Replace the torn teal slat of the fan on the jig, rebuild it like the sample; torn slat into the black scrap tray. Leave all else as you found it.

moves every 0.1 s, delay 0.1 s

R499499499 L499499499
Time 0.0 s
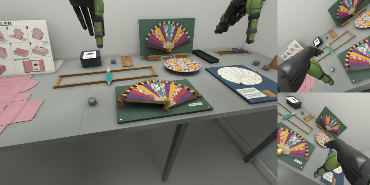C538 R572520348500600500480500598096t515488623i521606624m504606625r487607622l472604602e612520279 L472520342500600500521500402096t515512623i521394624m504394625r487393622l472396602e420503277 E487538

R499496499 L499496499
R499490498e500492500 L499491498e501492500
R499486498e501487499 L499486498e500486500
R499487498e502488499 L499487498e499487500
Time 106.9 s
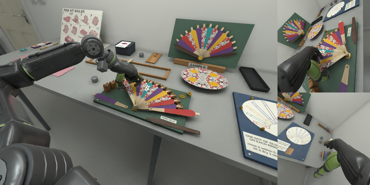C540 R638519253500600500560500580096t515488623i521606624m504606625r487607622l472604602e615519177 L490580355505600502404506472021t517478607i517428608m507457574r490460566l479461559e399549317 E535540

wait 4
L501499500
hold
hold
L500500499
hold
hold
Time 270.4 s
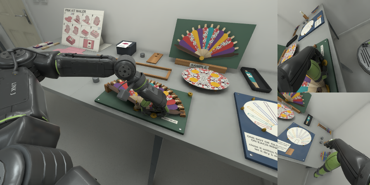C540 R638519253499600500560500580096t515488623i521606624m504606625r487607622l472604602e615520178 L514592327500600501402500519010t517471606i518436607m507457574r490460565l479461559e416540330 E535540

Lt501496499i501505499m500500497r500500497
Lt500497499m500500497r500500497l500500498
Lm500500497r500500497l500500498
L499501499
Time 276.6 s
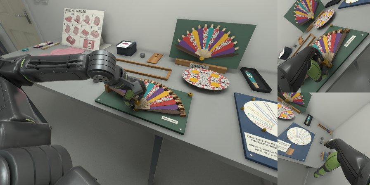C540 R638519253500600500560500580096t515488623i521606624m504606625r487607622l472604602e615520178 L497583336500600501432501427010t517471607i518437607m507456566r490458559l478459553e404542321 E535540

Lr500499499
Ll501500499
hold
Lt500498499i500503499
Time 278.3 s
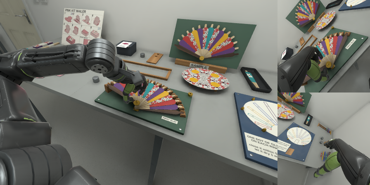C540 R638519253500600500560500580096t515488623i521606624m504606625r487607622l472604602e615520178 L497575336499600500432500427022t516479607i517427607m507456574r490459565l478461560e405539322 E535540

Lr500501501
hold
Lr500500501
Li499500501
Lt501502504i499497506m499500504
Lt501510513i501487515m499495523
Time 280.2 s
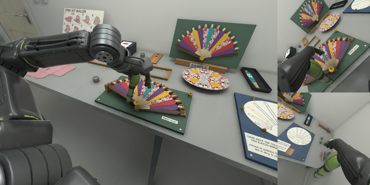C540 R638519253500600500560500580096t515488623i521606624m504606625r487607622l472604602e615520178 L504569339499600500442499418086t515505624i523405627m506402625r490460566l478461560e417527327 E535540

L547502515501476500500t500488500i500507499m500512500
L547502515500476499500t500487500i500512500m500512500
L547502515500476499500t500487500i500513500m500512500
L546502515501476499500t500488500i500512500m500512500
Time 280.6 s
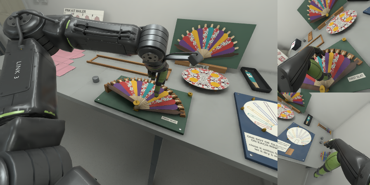C540 R638519253500600500560500580096t515488623i521606624m504606625r487607622l472604602e614520177 L525570345499600499474499403059t515490624i523416625m506416625r490460566l478461560e446516333 E535540

L546502514501477500500t500490500i500511500m500511500e567490498
L546502514501477500500t500499500i500502500m500502500r500500499l501500499e567495493
L545503514501477499500t500499500i500504500m500503500r500500499l501500500e566502490
L542509514500478499500i500501500r500500499
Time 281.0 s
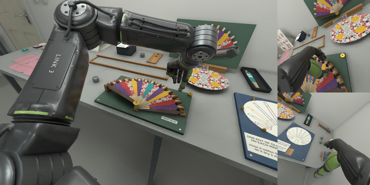C540 R638519253500600500560500580096t515488623i521606624m504606625r487607622l472604602e614520177 L546571352499600500510500401040t515481624i523426625m506426626r490460566l479461560e475514330 E535540

L536514512500481499500t500495499i500504499m500505499r500500499l500500499
L520518507501489499500t500499500i500501500m500501500r500500501l499500500
L505518503t500494499i500503499m500503499r500500499l500500499
L498512501t500499500i500500501m500501500r500500501l500500501
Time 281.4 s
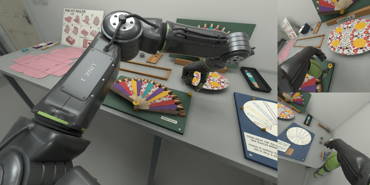C540 R638519253499600500560501580096t515488623i521606624m504606625r487607622l472604602e614519177 L558578355500600500532500405034t515478624i523429625m506429625r490460565l478461559e490521327 E535540

L498506500500500500500t500494499i500502500m500502499r500500498l501500499
Lt500502501i500499501m500498501r500500501l500500501
hold
Lt500503501i500499500
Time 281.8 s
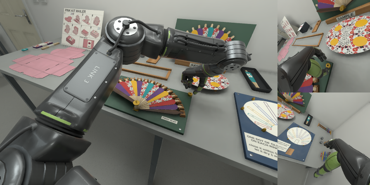C540 R638519253500600500560500580096t515488623i521606624m504606625r487607622l472604602e614519177 L558581356500600500532500405031t515476624i523429626m506430625r490460565l479461559e491522328 E535540

Lm500499500
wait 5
L498499500
hold
hold
hold
L498506499
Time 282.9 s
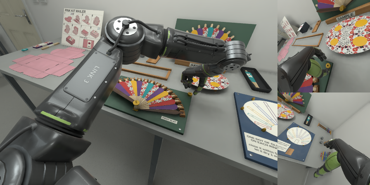C540 R638519253499600500560500580096t515488623i521606624m504606625r487607622l472604602e614519177 L558581356500600500532500405034t515478625i523429625m506428625r490460566l478461560e490522328 E535540

L497513498
L497514499
L498509500
L499504500
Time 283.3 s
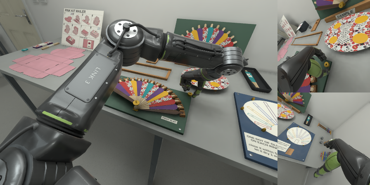C540 R638519253499600500560500580096t515488623i521606624m504606625r487607622l472604602e614519177 L558586355500600500532500405034t515478625i523429625m506428625r490460566l478461560e490524329 E535540

hold
hold
Lt500494500i500505500m500505500
hold
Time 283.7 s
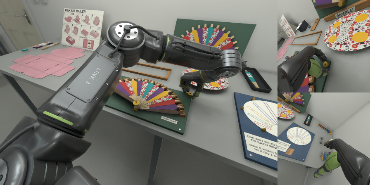C540 R638519253499600500560500580096t515488623i521606624m504606625r487607622l472604602e614519177 L558587355500600500532500405033t515477625i523430625m506429626r490460566l478461560e490524329 E535540

Lt500494500i500505500m500505500
Lt500495500i500505500m500506500
Lt500495500i500505500m500505500
Lt500495500i500505500m500506500
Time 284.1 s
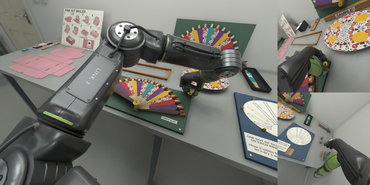C540 R638519253499600500560500580096t515488623i521606624m504606625r487607622l472604602e614519177 L558587355500600500532500405018t515470625i523436626m506437626r490460566l478461560e491524329 E535540

Lt500495500i500505500m500506500
Lt500500499i500501500m500506500
Lt500497499i500502499m500501499
Lt501491497i499504498m500502498r500500499l501500499
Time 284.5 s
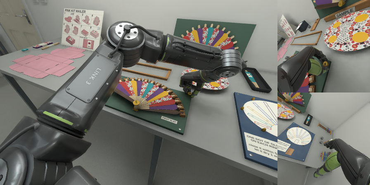C540 R638519253499600500560500580096t515488623i521606624m504606625r487607622l472604602e614519177 L558587355500600500532500405015t515470625i524439626m506441626r490460566l478461560e491524329 E535540

Lt501486496i499505498m500503497r500500497l501500497
hold
Li499506498m500505498r500500497
Lt501489497r500500497l501500497
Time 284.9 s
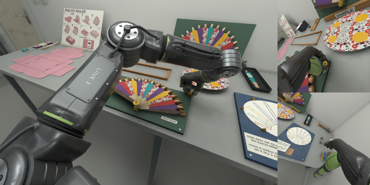C540 R638519253499600500560500580096t515488623i521606624m504606625r487607622l472604602e614519177 L558587355500600500532500405013t515467624i524438625m507440625r490460563l479461557e491524329 E535540

hold
Lm499505498r500500497
Lt501488497r500500497l500500498
Li499507498l500500498
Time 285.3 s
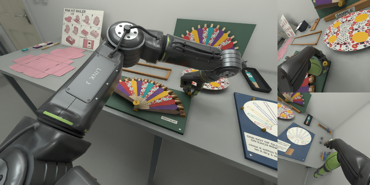C540 R638519253499600500560500580096t515488623i521606624m504606625r487607622l472604602e614519177 L558587355500600500532500405013t515467624i524439625m506440625r490460560l479461554e491524329 E535540

L498496500m500506498r500499497l500500498e501495498
L498493500t501487496l500499498
L499489499
L499486499r499499499
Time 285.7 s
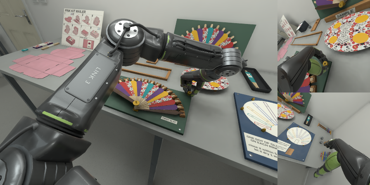C540 R638519253499600500560500580096t515488623i521606624m504606625r487607622l472604602e614520177 L558586355499600500532500405012t515467624i524439625m506440625r490460557l479460552e490523328 E535540

L499484500
L499485500t501486496i499508498r499498499l500499499
L499491500
Lm500507497
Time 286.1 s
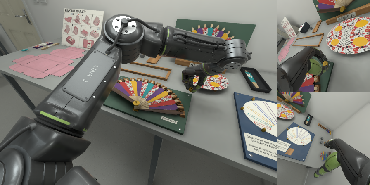C540 R638519253499600500560500580096t515488623i521606624m504606625r487607622l472604602e614520177 L558579355500600500532500405012t515466624i524439625m506440625r490458556l478459551e490520327 E535540

Ll500499500
hold
L497497499
L491491497500499500500
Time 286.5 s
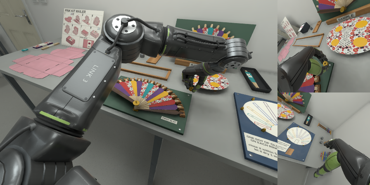C540 R638519253499600500560501580096t515488623i521606624m504606625r487607622l472604602e614520177 L558579355499600500532500405012t515467624i525439626m507440625r490458556l478458551e490520327 E535540

L483484494500497500500
L472482490500495500500
L462484487500493500500e470485503
L455490485500492500500e465486503
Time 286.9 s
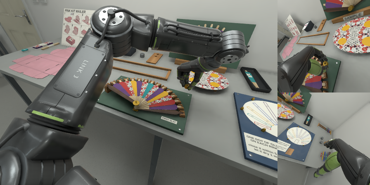C540 R638519253499600500560501580096t515488623i521606624m504606625r487607622l472604602e614520177 L549574352500600500537500407012t515467624i525439626m507440625r490458556l478458551e484517328 E535540

L451496483500491500500e463490504
L450500483500491500500e464488501
L450501483499491500500e464485496
L450500482499491501500e464489496
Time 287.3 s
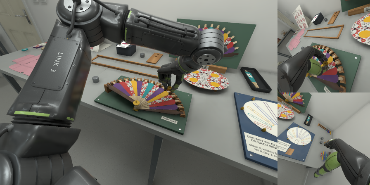C540 R638519253499600500560500580096t515488623i521606624m504606625r487607622l472604602e614520177 L526572344501600501551500414012t515467624i525439626m507440625r490458556l478458551e464509329 E535540

L450500482499491501500e464496498
L451501483500491501500e463499499
L454501484500492500500e465496494
L463500487499493500500e472492490
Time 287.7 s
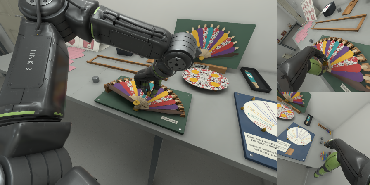C540 R638519253499600500560501580096t515488623i521606624m504606625r487607622l472604602e615520177 L505573337501600501561500421012t515467624i525439626m507440625r490458556l478458551e448507328 E535540

L473500490499495501500e480494492
L484500495500497501500
L493500498
L497499500
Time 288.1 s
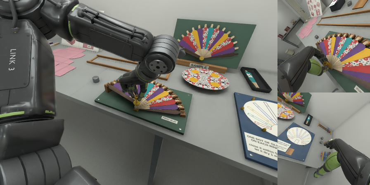C540 R638519253499600500560500580096t515488623i521606624m504606625r487607622l472604602e615520178 L498573335500600501565500424012t515467624i525439626m507440625r490458556l478458551e442506326 E535540

hold
L499499500t502486495i498508497m499507497
hold
hold
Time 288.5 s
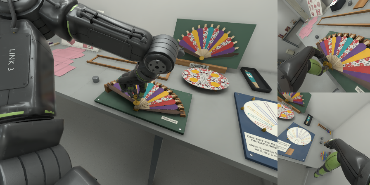C540 R638519253499600500560500580096t515488623i521606624m504606625r487607622l472604602e615519178 L497573335500600500565500424012t516467624i524439625m506441625r490458556l478458551e442506326 E535540

L501501499499499500500
L501503498
L499504498
L497505499
